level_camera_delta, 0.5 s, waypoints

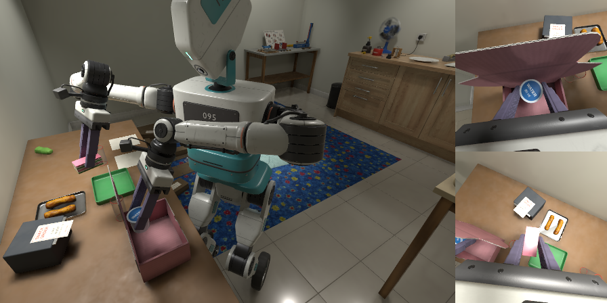R -423 401 585, -25 93 -28, -74 0 68, 35. L -240 484 441, -40 88 -24, -51 0 86, 57. Base. Camera 622, 0 53 85, 100 -1 0

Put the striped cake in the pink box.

R500500500500500500498 L501554501500500500498
